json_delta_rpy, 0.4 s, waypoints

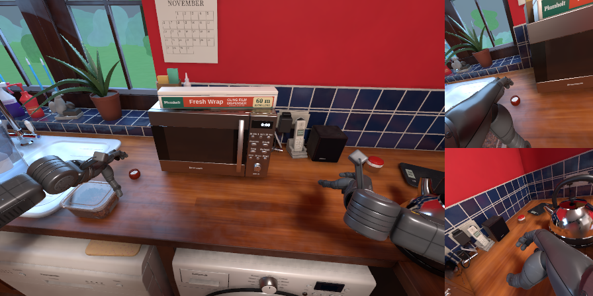R 487 -331 1099, 79 21 -57, 26 -97 0, 60, tips 15 9 125, 23 84 126, 6 84 126, -10 40 66, -21 39 60. L 562 337 1049, 28 -35 -89, -95 -25 -20, 96, tips 15 35 108, 21 -128 108, 4 -129 110, -13 -129 106, -30 -123 85. Base. Head 0 34. Camera 80 0 1495, 82 0 -57, 0 -100 0

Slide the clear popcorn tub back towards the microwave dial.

{"right": {"position": {"x": 0.0, "y": 0.2, "z": 0.0}, "grip": 0.63, "thumb": {"thumb_x": 0.1, "thumb_y": 0.1, "thumb_z": 0.0}, "index": {"index_x": 0.1, "index_y": 0.2, "index_z": 0.0}, "ring": {"ring_x": 0.1, "ring_y": 0.3, "ring_z": -0.4}, "little": {"little_x": 0.7, "little_y": 0.1, "little_z": -0.4}}, "left": {"position": {"x": -11.3, "y": 115.5, "z": -35.5}, "rotation": {"roll": 17.3, "pitch": 12.5, "yaw": -13.1}, "thumb": {"thumb_x": -0.1, "thumb_y": 0.1, "thumb_z": -0.1}, "index": {"index_x": 0.1, "index_y": 0.0, "index_z": 0.5}, "middle": {"middle_x": 0.1, "middle_y": 0.0, "middle_z": 0.0}, "ring": {"ring_x": -0.1, "ring_y": 0.0, "ring_z": 0.0}, "little": {"little_x": -0.1, "little_y": 0.1, "little_z": -0.9}}, "base": {"forward": 0.0, "left": 0.1, "turn_left": 0.0}, "head": {"pan": 0.0, "tilt": 0.1}}
